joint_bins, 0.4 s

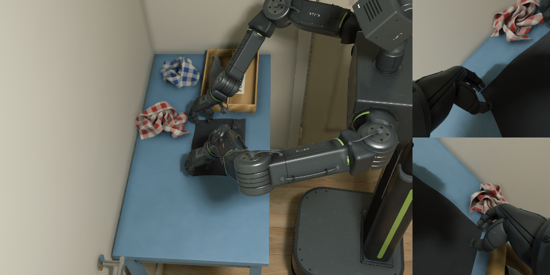R joints 91 23 -123 85 -131 43 -96, 605 -85 812, -1 0 -100, 99 12 -1, 33, tips 13 17 104, 18 62 106, 4 62 105, -11 63 102, -23 64 92. L joints 92 28 -125 96 43 -54 101, 573 117 813, 0 0 -100, -99 -11 0, 33, tips 12 -17 105, 18 -62 106, 3 -62 105, -11 -63 102, -24 -64 92. Torso joints 699. Base. Camera 271 971 2154, 18 -58 -79, -98 -20 -8

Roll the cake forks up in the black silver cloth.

121 125 127 121 123 124 130 105 128 128 128 128 128 128 128 128 128 128 128 128 128 128 128 116 128 134 120 121 128 126 103 128 128 128 128 128 128 128 128 128 128 128 128 128 128 128 128 128 128 128
